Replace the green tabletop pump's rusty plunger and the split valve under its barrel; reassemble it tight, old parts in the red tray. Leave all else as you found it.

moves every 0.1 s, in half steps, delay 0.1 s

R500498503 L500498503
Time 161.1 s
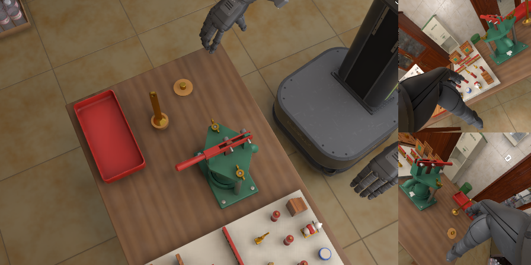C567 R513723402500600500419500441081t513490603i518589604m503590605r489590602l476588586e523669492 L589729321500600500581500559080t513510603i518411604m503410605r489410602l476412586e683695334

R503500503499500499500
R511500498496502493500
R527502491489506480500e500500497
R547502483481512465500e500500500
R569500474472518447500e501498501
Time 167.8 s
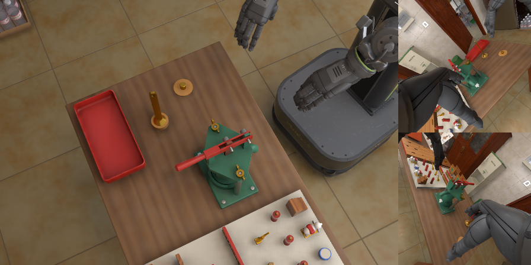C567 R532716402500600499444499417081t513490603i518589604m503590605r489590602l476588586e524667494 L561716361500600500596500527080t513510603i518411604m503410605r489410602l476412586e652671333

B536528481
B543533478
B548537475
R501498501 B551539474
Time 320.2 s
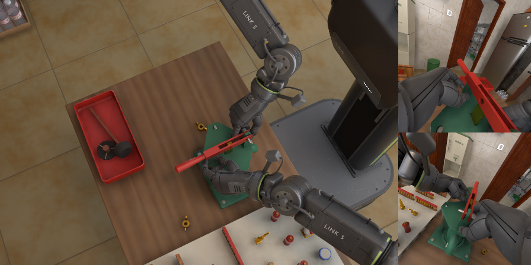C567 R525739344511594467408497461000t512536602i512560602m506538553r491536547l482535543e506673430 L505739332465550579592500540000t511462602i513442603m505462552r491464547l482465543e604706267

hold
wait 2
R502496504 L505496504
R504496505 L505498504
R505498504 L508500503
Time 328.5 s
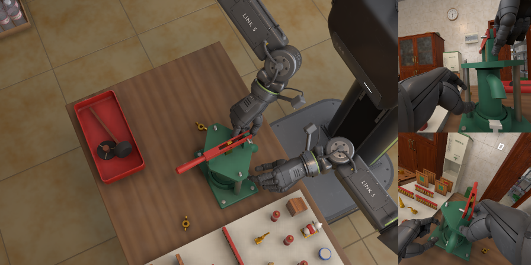C567 R525741345511594467408497461000t512538601i512561602m506538553r491536547l482535543e505675430 L530763331419558514549552570018t513482604i513439605m505463562r491466556l482468550e619747280

L492506504
hold
hold
hold
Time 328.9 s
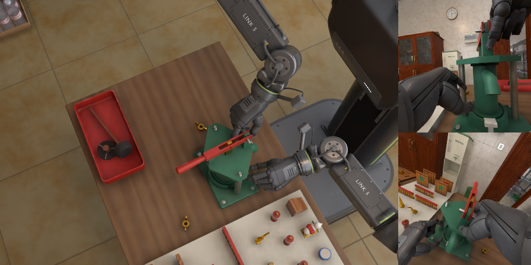C567 R525741345511594467408497461000t512538601i512561602m506538553r491536547l482535543e505675430 L527765332419558514549552570018t513482604i513439605m505463562r491466556l482468550e618749282

hold
hold
L500500503
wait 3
R503502502t503524486i510453473 L509492501t500504500i500497500
R502500501t501509496i504475493 L516484499499498502500t500507500i500494500e517500500
Rt500499500i500501500 L527474490e535496496
R502500501 L533468475e553486489
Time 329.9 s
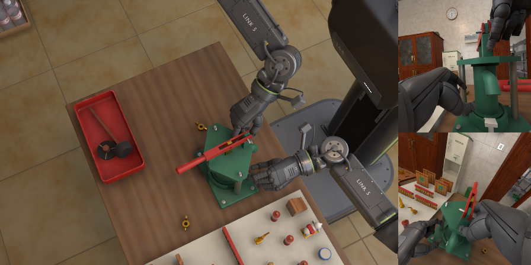C567 R525741345511594467408497461000t512537602i513561603m506538553r491536547l482535543e505675430 L528764332419558514549552570022t513485604i513436605m505463562r491466556l482468550e619749282

R502500501t499500499i499503499 L534460446e573468479
R498498499t500499500i500502500 L528454421500502500500e580440465
R497498500t500492501i500506501m500500501r500499501l500500501 L516446400504506498500
R496496502502500501500t500479502i500512502m500499504r501498503l500499503 L506442393506512495500
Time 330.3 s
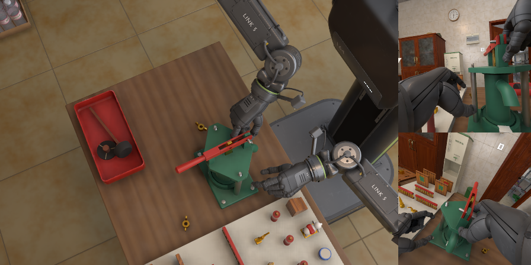C567 R525741345511594467408497461004t512534602i512564603m506538553r491536547l482535543e505675429 L533758325419557513549552570027t513488604i513433605m505463562r491466556l482468550e630745279

R494492515t500478502i501513502m500500505r500499505 L496448413504514491500
R490484527t500485501i501511501m500500505l501498503 L491462441498516489500
R481476543502498501500i501504501m500500505r500500502l501499503e504482555 L479472460491518486500
R471472553503496502500i500497500r500500502e507478572 L469476465483524483500
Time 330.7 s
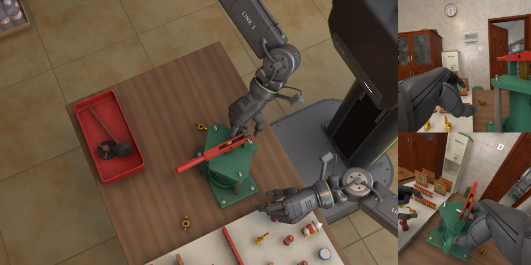C567 R524740346510594468408497461032t512513604i513578605m506537558r491534551l482533546e505674432 L533751310423561521556548567027t513488604i513433605m505463562r491466556l482468550e639726271

R456474564509492504500i500493500m500499503e511480587 L456478463478528479500
R446482570512490507500i500493500r500500502l500500502e513488594 L447478461477532478500
R441498571515488506500i500495500r500500502 L439482465476532475500
R437518566517486507500i500495500 L434486472476534475500
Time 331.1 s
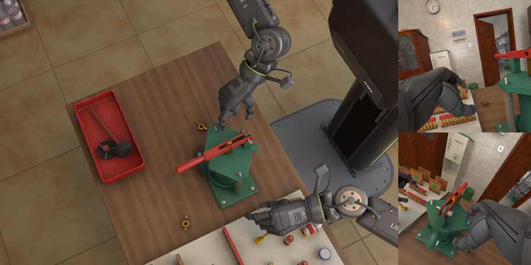C567 R517736356509595471410496457031t512511604i513573605m506536562r491534554l482533549e506671445 L527748304434571524571548552027t513488604i513433605m505463562r491466556l482468550e637719268

R436546557517486507500i500495500 L430492481476534475500
R436572550519486509500i500497500 L428498487476534475500
R443594540519484509500e489542515 L429506493476534475500
R449608532519484511500e484548498 L430512498474534474500
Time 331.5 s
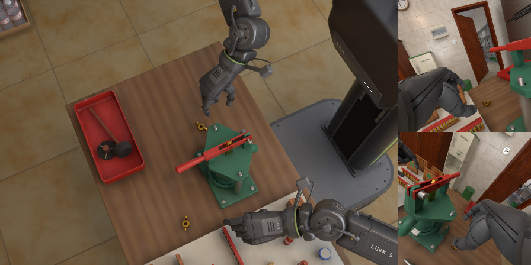C567 R506742366507598481413497450028t512512604i513568605m506536562r491534555l482533550e507675456 L516747299450583525585542531027t513488604i513433605m505463562r491466556l482468550e627716266

R459616522519484511500e478568489 L433518503473534476500
R470618518519484511500e477576483 L435522507473534476500
R480610510519486509500e479576475 L437530511476534475500
R490594507514488508500e485572477 L438534514476534475500
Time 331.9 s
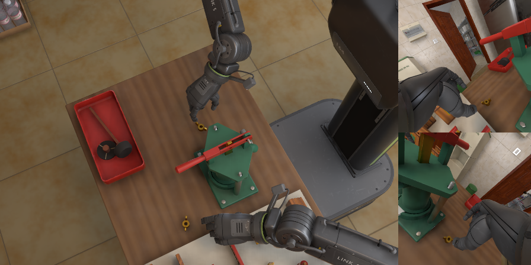C567 R498761370503600493419498442028t512512604i513567605m506536562r491534555l482533550e504685455 L505750299468592521595532508027t513488604i513433605m505463562r491466556l482468550e612714266

R495570504511490505500e489558487 L444540516474534474500
R499548504506494505500e494542491 L447544518473534476500
R500526503 L454546519475534477500
R502512501 L460548518477532478500
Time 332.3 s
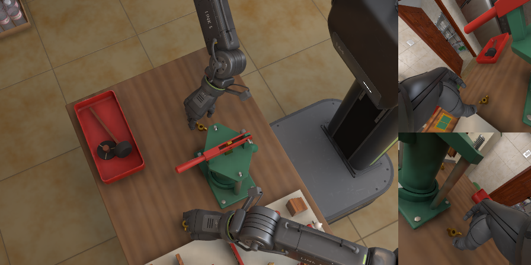C567 R497774371500600500423500437028t512512604i513567605m506536562r491534555l482533550e502695453 L495757301485598512598517486027t513488604i513433605m505463562r491466556l482468550e596712270

L469546515480528480500
L478544513483520485500
L483550513490512490500e457514528
L487558511495506496500e471520523
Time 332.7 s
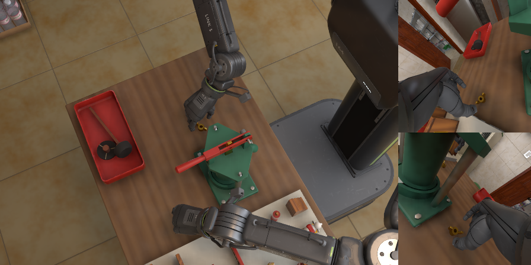C567 R496776371499600501423500437028t512512604i513567605m506536562r491534555l482533550e502696452 L489765303498600502595502468027t513488604i513433605m505463562r491466556l482468550e584713276

L491556509
L496548505
L498528503
hold
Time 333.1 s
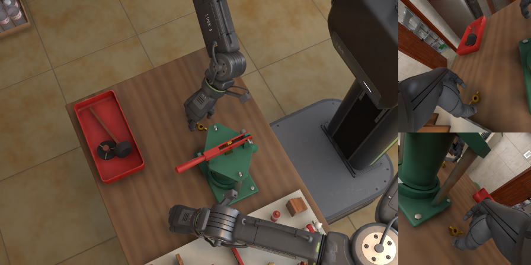C567 R497776371499600501423500437028t512512604i513567605m506536562r491534555l482533550e502696452 L487774304500600500594500466027t513488604i513433605m505463562r491466556l482468550e580716279

hold
hold
hold
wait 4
R500512500t500504500i500495500 L503510500500496500500t500494500i500505500
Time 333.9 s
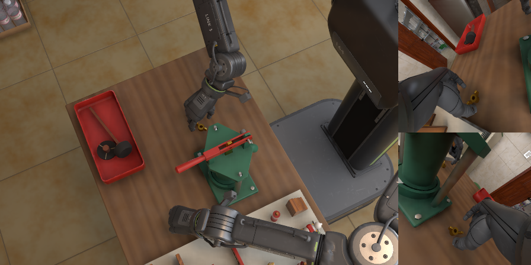C567 R497776371499600501423500437028t512512604i513567605m506536562r491534555l482533550e502696452 L487776304500600500594500466027t513488604i513433605m505463562r491466556l482468550e580717279

R500524500 L502522501500494500500
R502534501t500504500i500495500 L502532501500492500500
R502534501t500504500i500495500 L502534501500494500500t500496500i500504500
R502528501i500495500 L503526502t500496500i500504500
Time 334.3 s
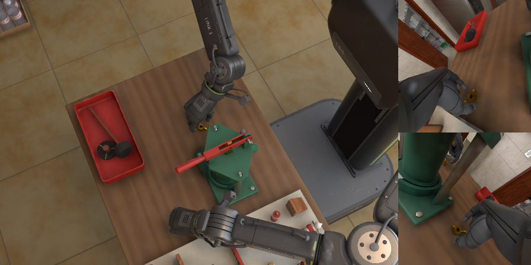C567 R496780371499600501423500437021t512515604i513562605m506536562r491534555l482533550e502698451 L487780304500600500595500469020t513483604i513438605m505463562r491466556l482468550e580719280

R502518501t500503500i500495500 L503518502t500496500i500504500
Rt500503500i500495500 L502508501t500496500i500504500
Rt500503500i500495500 Lt500496500i500504500
R502500501t500503500i500495500 Lt500496500i500504500
